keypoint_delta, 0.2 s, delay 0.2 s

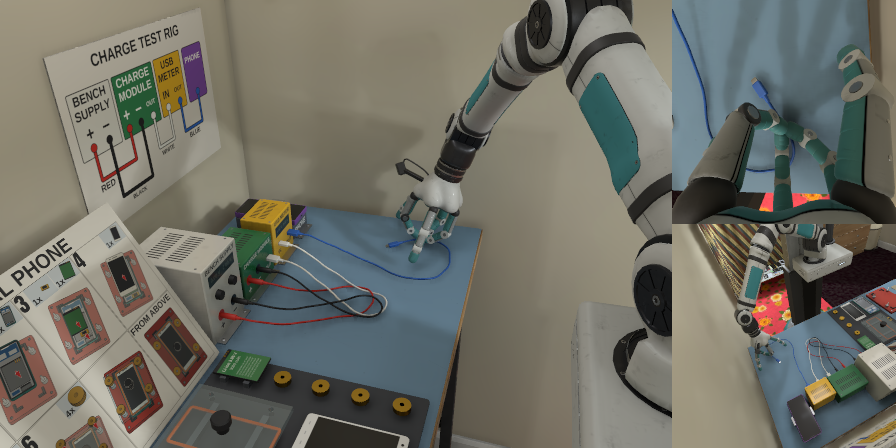R 152 630 1032, -35 94 -2, 94 35 4, 0, tips 0 -5 135, 89 -29 145, 6 4 136, -6 4 136, -89 -29 145. Base. Camera 647, -2 50 87, 100 4 0

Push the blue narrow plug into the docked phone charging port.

R505500498500501504500501503t500511489i500500500m491491491r510491491l499500500 B500500500
